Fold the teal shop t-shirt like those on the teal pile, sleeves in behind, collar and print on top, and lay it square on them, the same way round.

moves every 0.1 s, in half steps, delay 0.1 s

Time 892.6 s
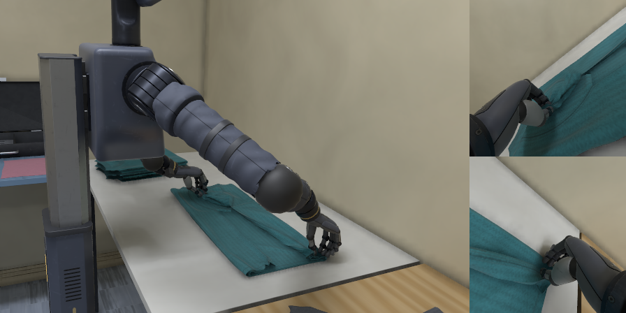C515 R565644533499600500590500543010t515534625i521559625m504559626r487560622l472562609e521569448 L474640627537591517417541461000t516454621i516439626m503445624r487448622l472447609e389565661

hold
hold
R501496498t500500499 L502498501498500504500t503476487
R500490500 L502498501496500507500t502485493i504516494m501503498r500496500l499496501
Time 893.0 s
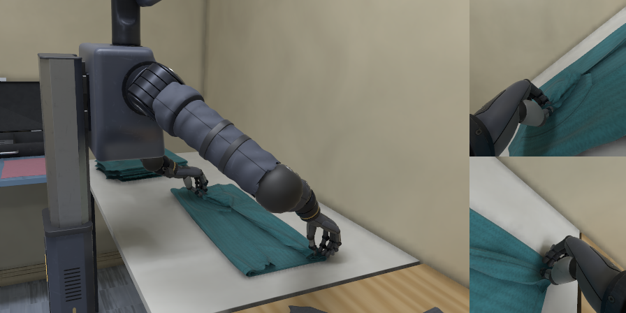C515 R565644533499600500590500543010t515534625i521559625m504559626r487560622l472562609e521569448 L474641627537591517417540461000t516454621i516439626m503445624r487448622l472447609e389565660

R502486501 L504498502497498510500t500506500i505502498m500493500r500489500l499488501
R502484501 L502498501497500510500t499520503i504492499m500487501r500486500l500488500
R502484501 L503496499495500509500t497523503i502490499m500487501r500491499l501487499
R500484500498500499500 L502496501495500509500t498517502r500491500
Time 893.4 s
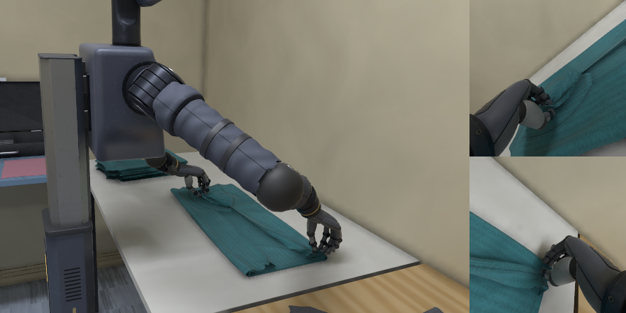C515 R565641533499600500590500543010t515534624i521559625m504559626r487560622l472562609e521568448 L474640627530594515415534460017t516467623i521436625m504435625r487436622l472435610e390564661

R500484500 L504498502495500509500t499506500i500497500m500497500l500494500
R499486502 L504498502496500507500t500501500
R501486503 L502498501496500507500r500499500l500499500
R502484501t500496500i500504500m500504499r500504500l500504500 L502496501497500510500
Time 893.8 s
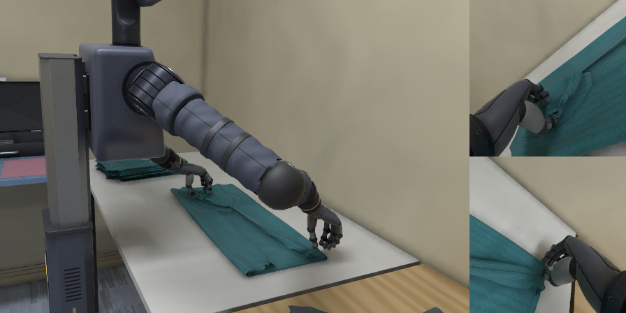C515 R565638533500600500590500543010t515534624i521559625m504559626r487560622l472562609e522567447 L475640627525596512413528459032t515477624i521430625m504430625r487429622l472427609e391562662

R501480503500498500500t500487500i500513500m500513499r500512500l500511500 L504488502497502510500
R500476504500494500500t500480500i500519500m500519500r500517500l500516501 L505476503495504509500
R501472507500492500500t500482500i500517500l500516500 L505470503494508511500
R503470508500492500500m500510500r500511500l501511500 L506466501494510511500t500505500i500495500m500495500r500495500l500495500
